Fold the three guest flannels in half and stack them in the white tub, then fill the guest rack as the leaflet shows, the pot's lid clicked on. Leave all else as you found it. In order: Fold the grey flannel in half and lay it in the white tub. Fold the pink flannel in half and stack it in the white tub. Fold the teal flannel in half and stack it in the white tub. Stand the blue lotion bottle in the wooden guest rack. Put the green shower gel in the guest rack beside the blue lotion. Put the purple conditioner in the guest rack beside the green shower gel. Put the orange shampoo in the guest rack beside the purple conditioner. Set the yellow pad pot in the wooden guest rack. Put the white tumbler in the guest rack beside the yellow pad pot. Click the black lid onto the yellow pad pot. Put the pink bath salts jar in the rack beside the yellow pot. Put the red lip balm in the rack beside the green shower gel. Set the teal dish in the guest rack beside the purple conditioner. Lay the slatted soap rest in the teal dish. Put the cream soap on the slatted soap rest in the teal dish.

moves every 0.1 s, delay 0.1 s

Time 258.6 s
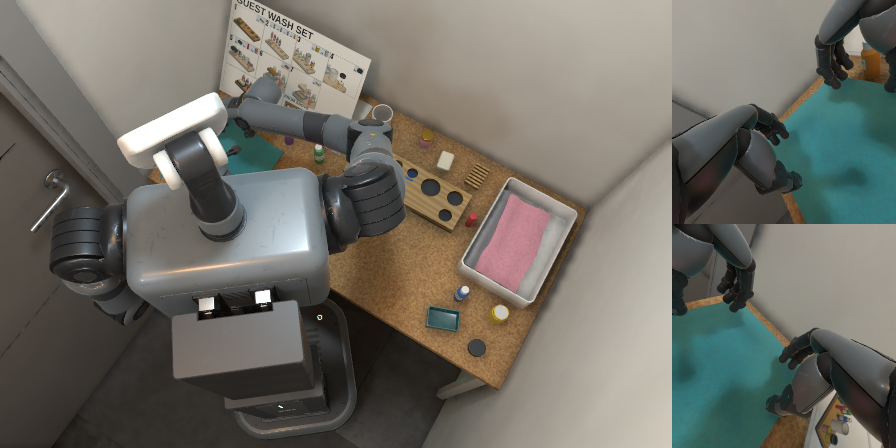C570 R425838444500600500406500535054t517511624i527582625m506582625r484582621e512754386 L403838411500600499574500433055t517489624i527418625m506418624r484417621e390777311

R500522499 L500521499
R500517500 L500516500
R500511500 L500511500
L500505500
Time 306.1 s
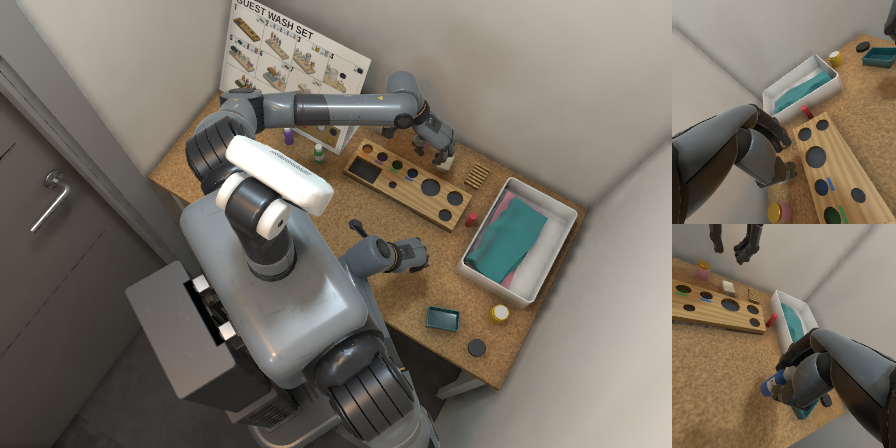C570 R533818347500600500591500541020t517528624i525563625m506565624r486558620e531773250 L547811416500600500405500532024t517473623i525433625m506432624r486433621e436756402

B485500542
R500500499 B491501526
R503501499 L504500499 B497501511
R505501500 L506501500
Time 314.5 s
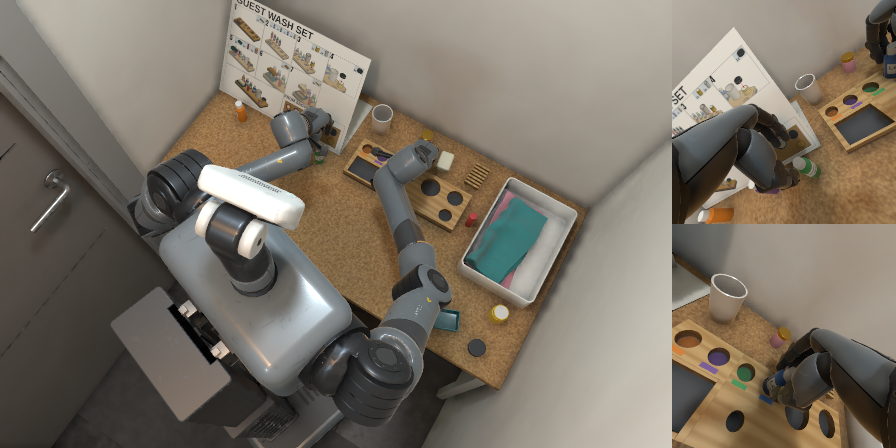C570 R549837418500600500556500583025t517525624i525565625m506567624r486560620e537763311 L484823431500600500456500410043t517483623i526424625m506423624r485422621e399778357

Rt500492500i501510500m500509500r499510500
Ri501510500r499515500
Rr499511500
Rm500502500r499507500
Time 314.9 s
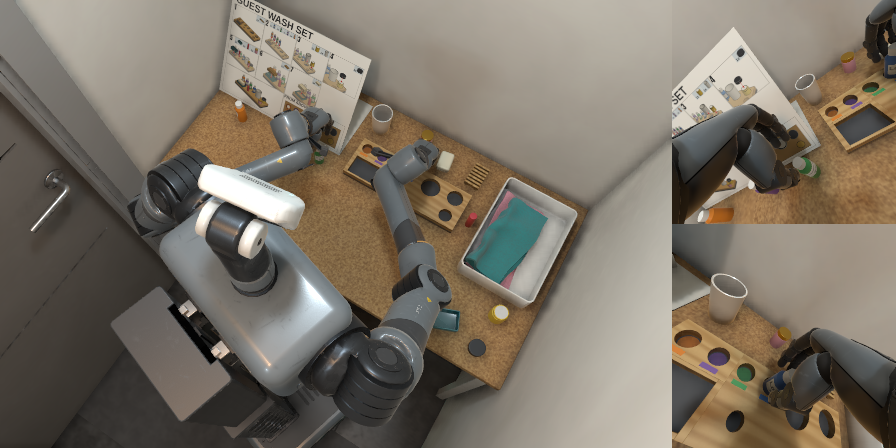C570 R549837418500600500556500583041t517518624i526575625m506575624r485574621e537763311 L484823431500600500456500410043t517483623i526424625m506423624r485422621e399778357

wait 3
Rt500501500
hold
hold
R500493499 L500501500
R500485499 L500502499
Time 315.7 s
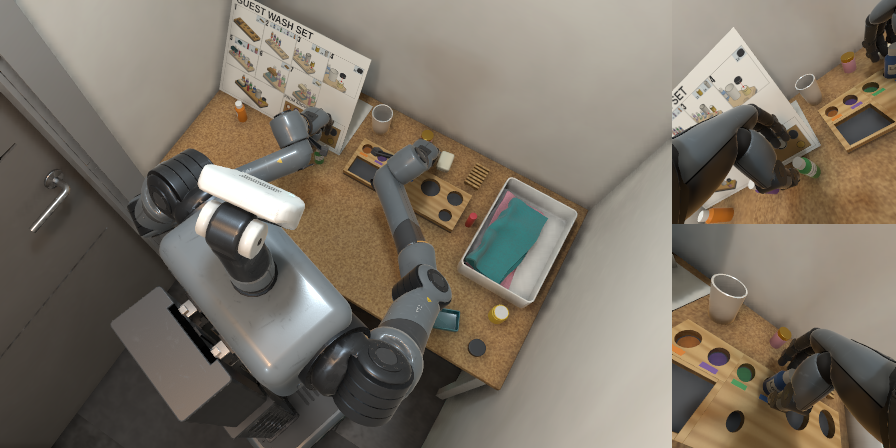C570 R549836418500600500556500583042t517518624i526576625m506576624r485576621e538763310 L484823431500600500456500410043t517483623i526424625m506423624r485422621e399778357

R501477499 L501503499
R501472498500501500500 L501504499
R503472494500503500500 L501505500
R504476489500506500500 L500505500
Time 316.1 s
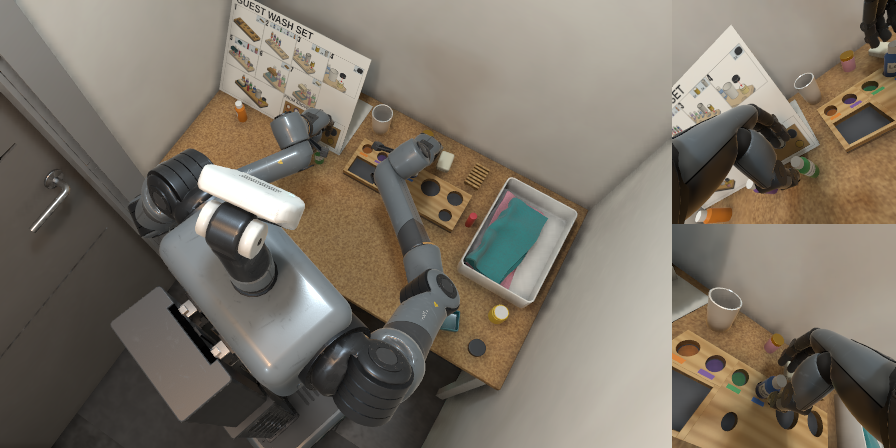C570 R549828418500600500557500582042t517518624i526576625m506576624r485576621e542763308 L484825430500600500456500410043t517483623i526424625m506423624r485422621e399778357

R506484483500509500500 L500505499
R508491477499512500500 L500505499
R510496474499513500500 L500505499
R510499473500514500500 L500504500
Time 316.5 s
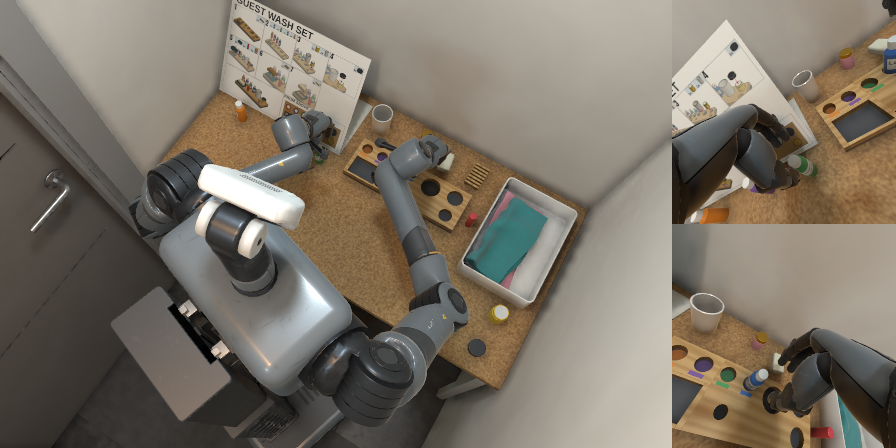C570 R552820409500600500569500573042t517518624i526576625m506576624r485576621e546766299 L484827430500600500456500410043t517483623i526424625m506423624r485422621e399778356

R510500473500515500500 L500505500
R510499473499515500500e503507484 L500505500
R509499472499515500500 L500505500
R509500472499515500500 L500504500
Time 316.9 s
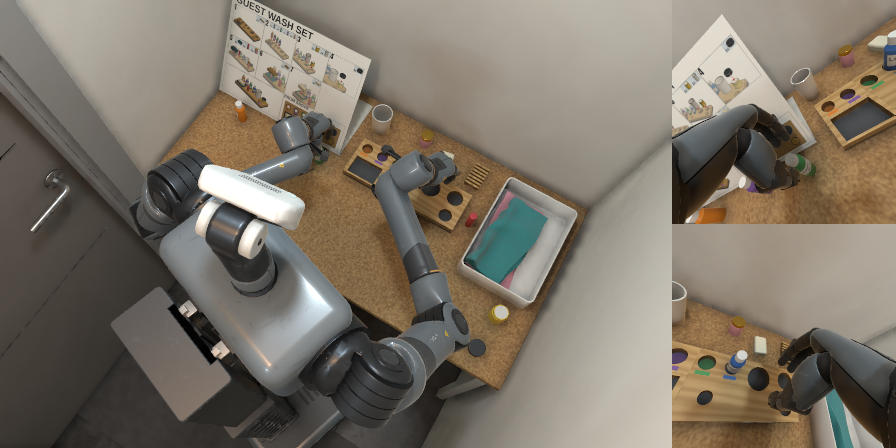C570 R556819397500600501583500556042t517518624i526576625m506576624r485576621e547770291 L484829430500600500456500410043t517483623i526424625m506423624r485422621e400779356

R510500473499514500500 L500504499
R511499473499514499500 L500505499
R510499472500515500500 L500505500
R510499472500515500500 L500505500
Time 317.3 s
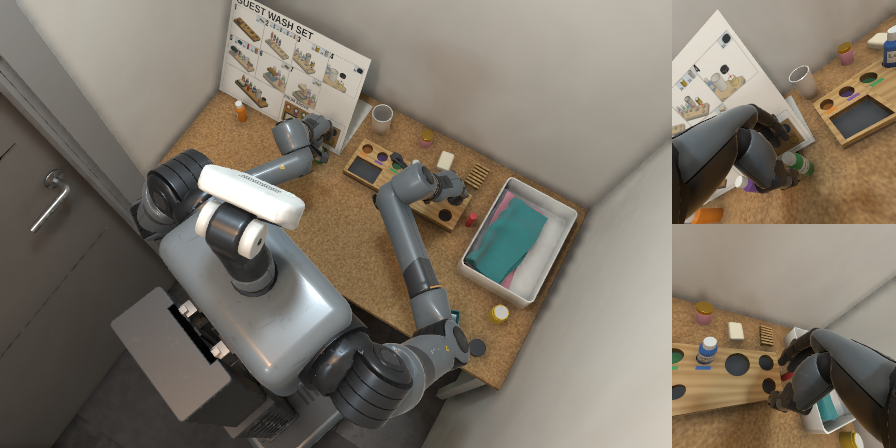C570 R560819387500600500592500539042t517518624i526576625m506576624r485576621e547773286 L484831430500600500456500410043t517483623i526424625m506423624r485422621e400779355

R512501471499514500500e501504484 L500504500
R514502470499513500500 L500504500
R517503468499512500500 L500504500
R519504467499511500500 L500504500
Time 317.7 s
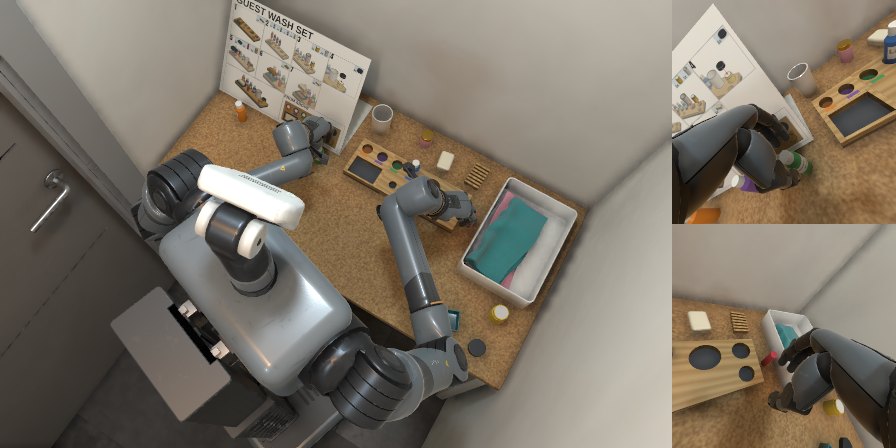C570 R566819372500600500599500516042t517518624i526576625m506576624r485576621e546776276 L484834430500600500456500410043t517483623i526424625m506423624r485422621e400779355

R521505466500510500500 L500504500
R522506466500510499500e503501474 L500504500
R522506466499510499500e504499476 L500504499
R522505465499510500500 L500504499
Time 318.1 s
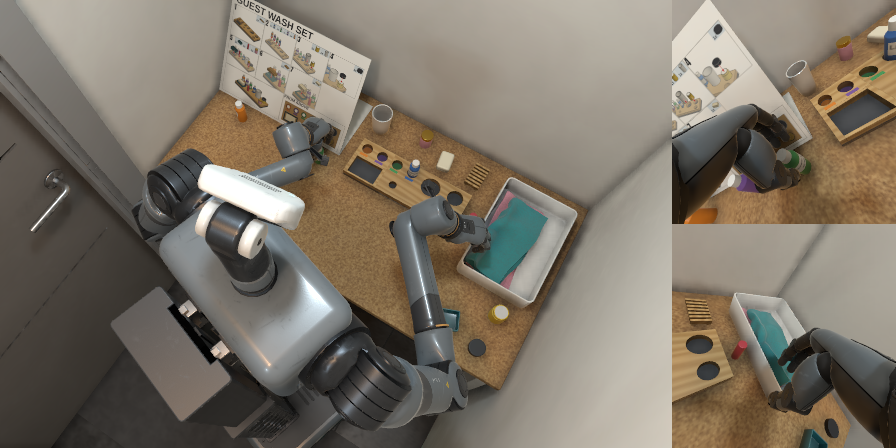C570 R576821357500600501600500501042t517518624i526576625m506576624r485576621e547777265 L484835430500600500456500410043t517483623i526424625m506423624r485422621e401779355

R522505465500510500500 L500504500
R522506465500510500500 L500504500
R521506466500510500500 L500504500
R521506466499510500500e501497479 L500504500
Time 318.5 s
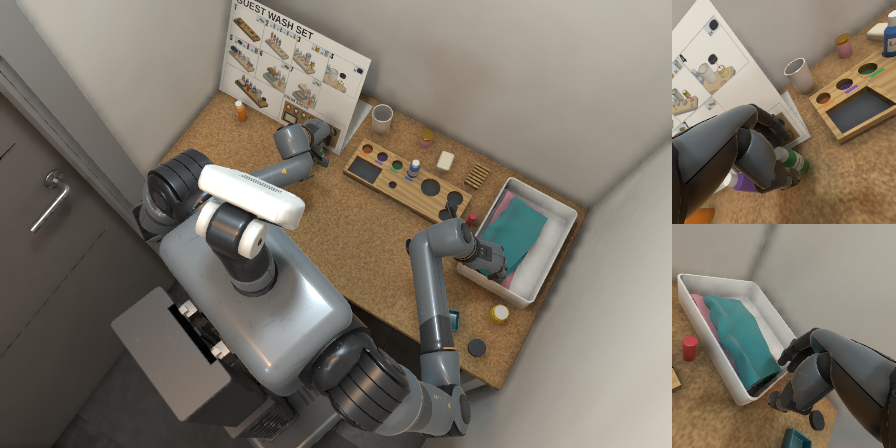C570 R585824342500600501599500486042t517518624i526576625m506576624r485576621e546777254 L484837430500600500456500410043t517483623i526424625m506423624r485422621e401780355

R522505465499510500500e501496480 L500504500
R522505466500510500500e500496481 L500504500
R519505470500509500500 L500503500
R516504474499508500500 L500502500
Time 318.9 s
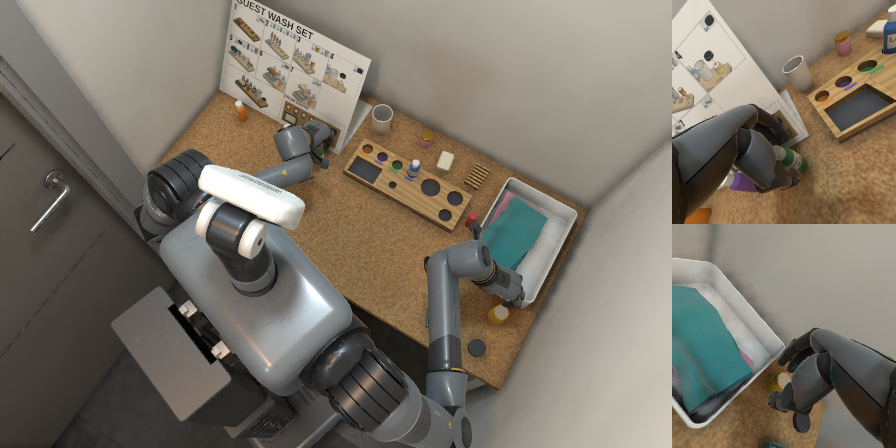C570 R594826328500600501596501471042t517518624i526576625m506576624r485576621e546775246 L484839430500600500456500410043t517483623i526424625m506423624r485422621e402780354

R512502481499506499500 L500502500
R508502488
R504501494500501500500
hold
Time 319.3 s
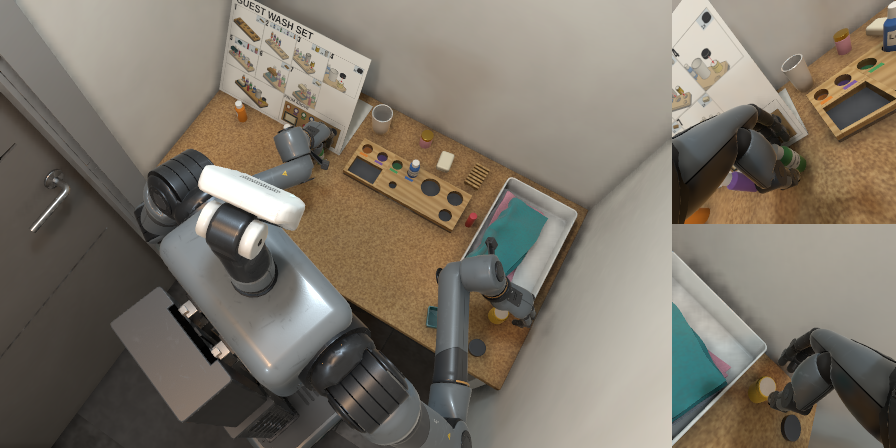C570 R599827320500600500593500464042t517518624i526576625m506576624r485576621e546774243 L484840430500600500456500410043t517483623i526424625m506423624r485422621e402780354

L500500500
hold
Lt500497500i500503500m500503500r500503500
Lt500494500i500505500m500505500r500506500
hold
Lt500496500i500505500m500505500r501506500
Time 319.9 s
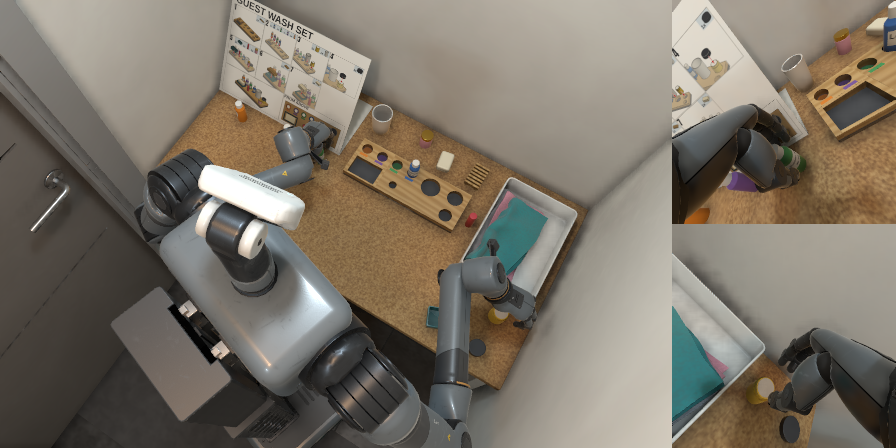C570 R599827320500600500593500464042t517518624i526576625m506576624r485576621e546774243 L484840430500600500456500410036t517480623i526427625m506427624r485426621e402780354

Lt500497500i500505500m500505500r501506500
Lt500497500i500505500m500505500r501506500
Lt500497500i500505500m500505500r501506500
Lt500497500i500505500m500505500r501506500
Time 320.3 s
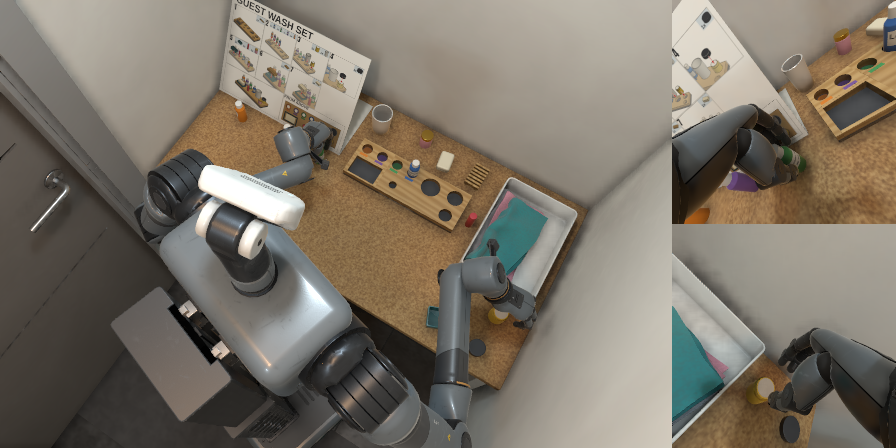C570 R599827320500600500593500464042t517518624i526576625m506576624r485576621e546774243 L484840430500600500456500410028t517476623i525432625m506432624r486433621e402780354

Lt500496500i500505500m500505500r501506500
Lt500501500i500505500m500499500r501506499
Li500505500m500499500r501506499
Lt500496499i500502499m500502499r500502500
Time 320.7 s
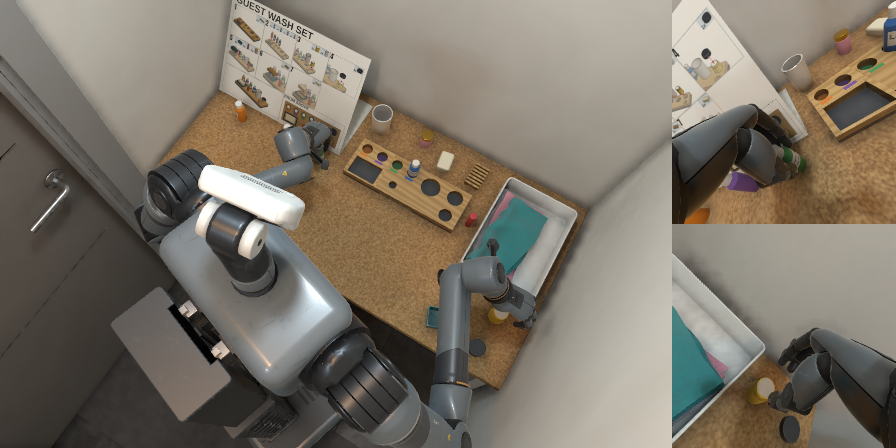C570 R599827320500600500593500464042t517518624i526576625m506576624r485576621e546774243 L484840430500600500456500410022t517475624i525437625m506435625r486440621e402780354

Lt501489498i500503499m500504499
Lt501490498i500501499
Li500502499
Lt501491499i500504499m500504499
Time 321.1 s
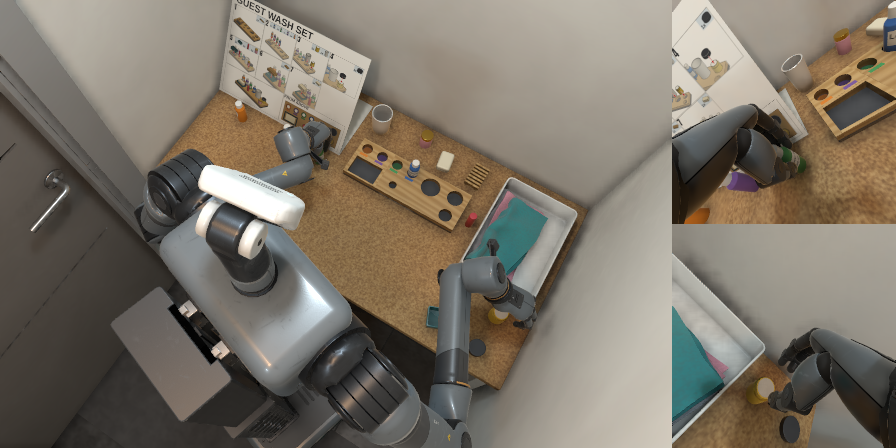C570 R599827320500600500593500464042t517518624i526576625m506576624r485576621e546774243 L484840430500600500456500410020t517473623i525438625m506435625r486442621e402780354

Lt501490498i500505498m500505498
hold
Lt501489497i500506498m500506498r500501500
L500499500
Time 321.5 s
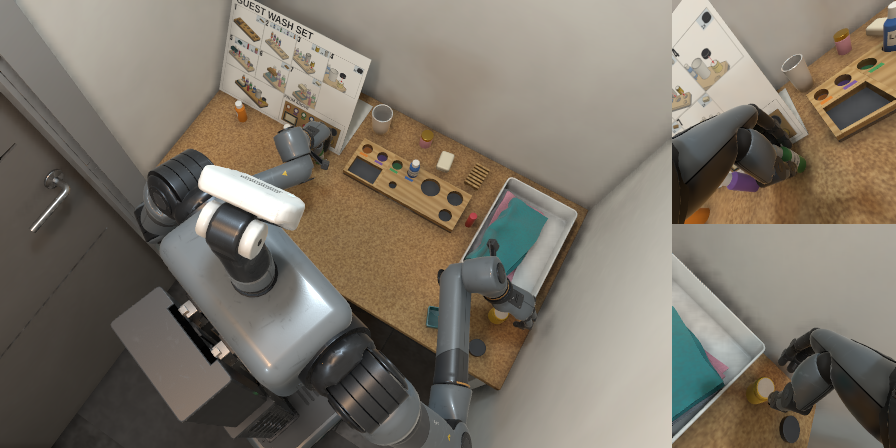C570 R599827320500600500593500464042t517518624i526576625m506576624r485576621e546774243 L484840430500600500456500410019t517473623i525439624m506435625r486442621e402780354

L500495500
L500489500
L502483500
L504479500500501500500
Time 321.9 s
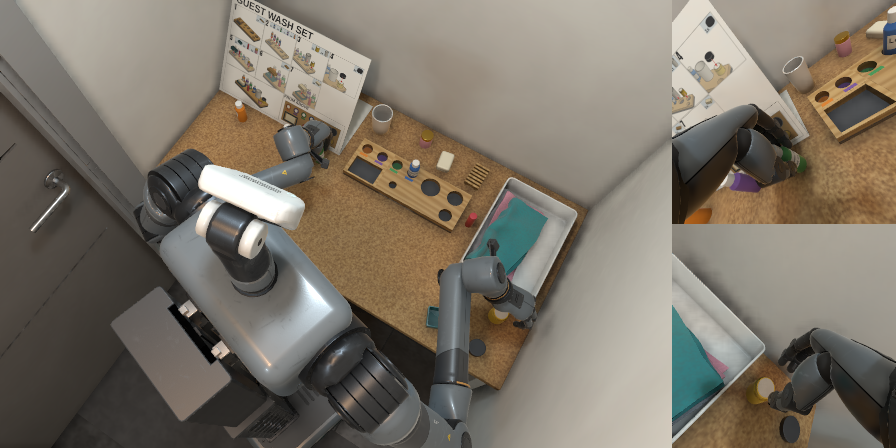C570 R599827320500600500593500464042t517518624i526576625m506576624r485576621e546774243 L484837430500600500456500410019t517473623i525439624m506435625r487443621e401780355

L510480499500503500500
L517484498500504500500
L524490498500505500500
L528495497500506500500
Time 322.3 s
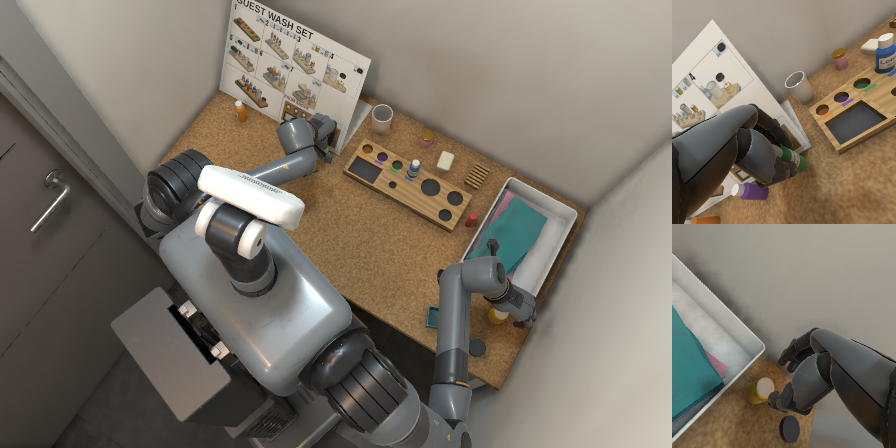C570 R599827320500600500593500464042t517518624i526576625m506576624r485576621e546774243 L490829430501600500452500412019t517473623i525439624m506435625r487443621e404780358

L531498496500507500500
L532498496500508500500e517502517
L533499496500508500500
L533499497500508500500m500507498
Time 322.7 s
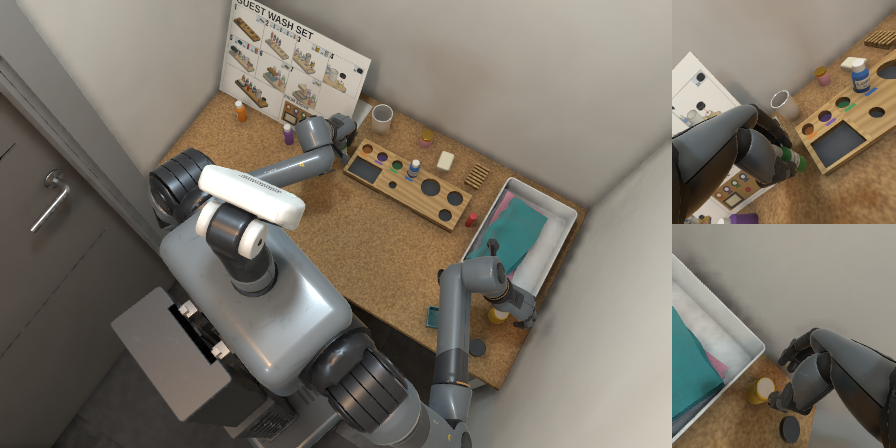C570 R599827320500600500593500464042t517518624i526576625m506576624r485576621e546774243 L503828428500600500443500418019t517473623i525439624m506435625r487443621e411782365

L532499496500508500500t500490498i500505499
L532499496500508500500t500488498i500506499
L533499496500508499500t500490498i500505499
L533499496500507499500t501488497
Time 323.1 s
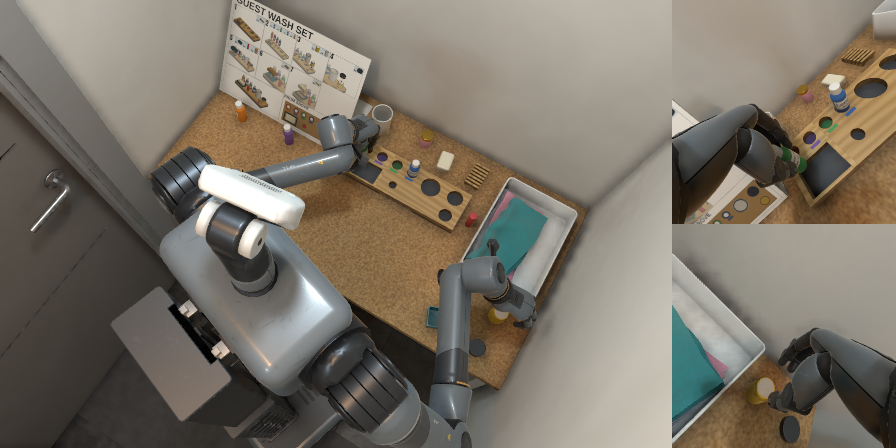C570 R599827320500600500593500464042t517518624i526576625m506576624r485576621e546774243 L516828427500600500434500424019t516473623i525439624m506435625r487443621e419782369

L532500496500507500500t501487496i500506498
L531501496500507500500t501488497i500505498
L528503496500507499500t501487497i500506498
L523503497500506499500t502486496i500507498m500508497
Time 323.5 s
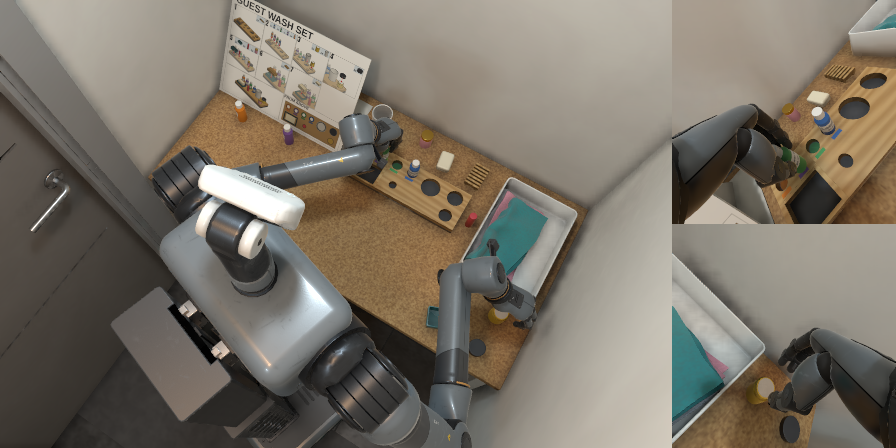C570 R599827320500600500593500464042t517518624i526576625m506576624r485576621e546774243 L530828425500600500427500432019t516473623i525439624m506435625r487443621e429782374

L517503497500504500500t502485496
L511502498
L505501499500501499500t501490498i500505499m500507498
hold
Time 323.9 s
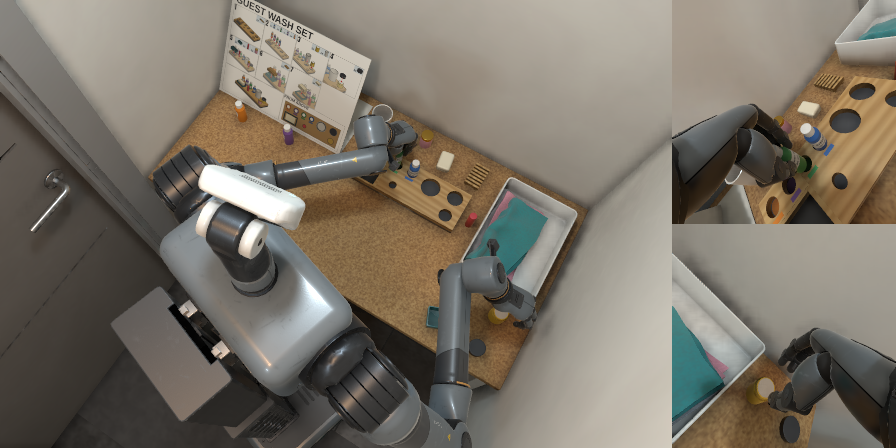C570 R599827320500600500593500464042t517518624i526576625m506576624r485576621e546774243 L538830424500600500423500437019t517472623i525439625m506435625r487443621e435781376

Lm500507497
hold
hold
L500501500
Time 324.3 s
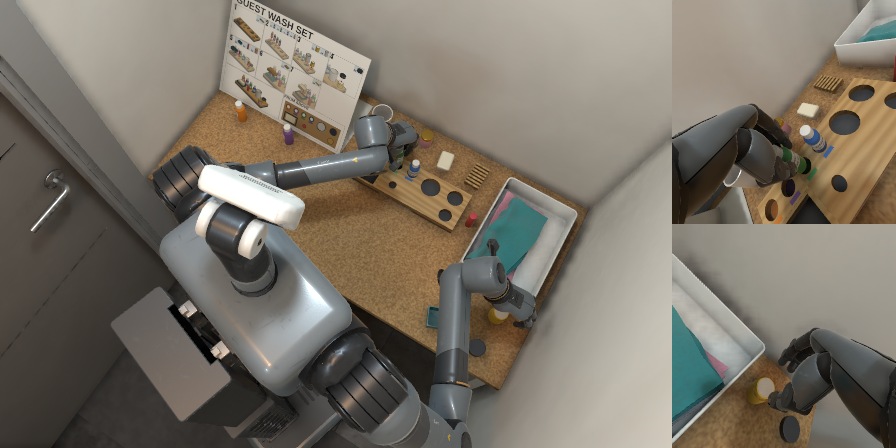C570 R599827320500600500593500464042t517518624i526576625m506576624r485576621e546774243 L538830424501600500422500437019t517473624i525439625m506436625r487443621e435781376

L501502500
L501503500
L501504500
L501504499
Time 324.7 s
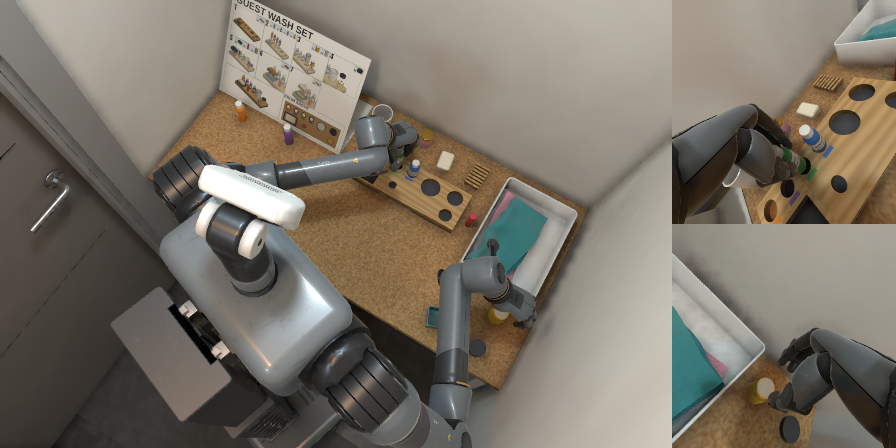C570 R599827320500600500593500464042t517518624i526576625m506576624r485576621e546774243 L538831424501600500422500437019t517473624i525439625m506436625r487443621e436781376

L500505499
L500506500
L500506500
L500505500
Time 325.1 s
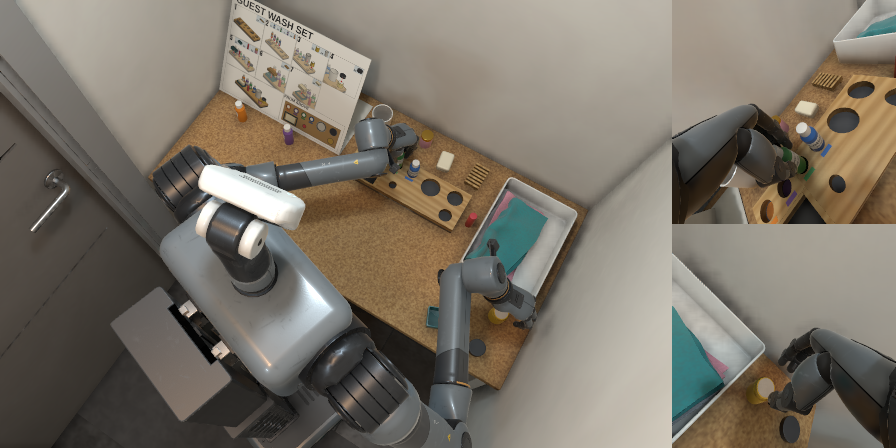C570 R599827320500600500593500464042t517518624i526576625m506576624r485576621e546774243 L539833424501600500422500437019t517473624i525439625m506436625r487443621e436782375

L500505500
L500505500
L500505500
L500505500
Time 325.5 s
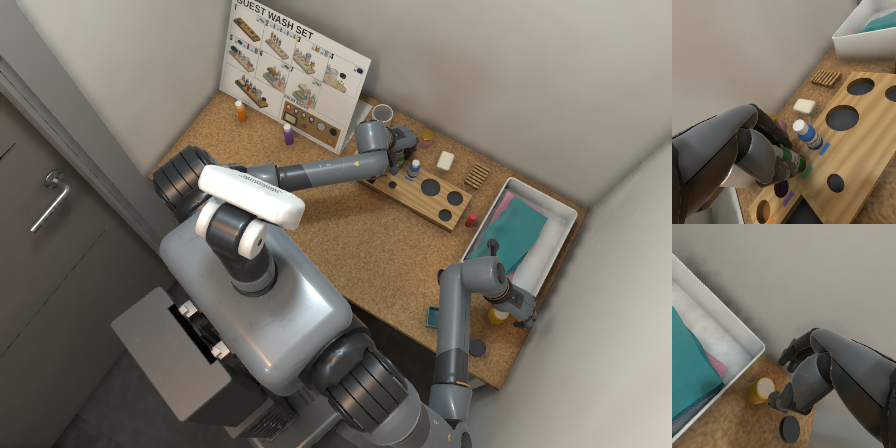C570 R599827320500600500593500464042t517518624i526576625m506576624r485576621e546774243 L539835424501600500422500437019t517473624i525439625m506436625r487443621e436782375

L500505500
L500504500
L499503500
Lt501487497
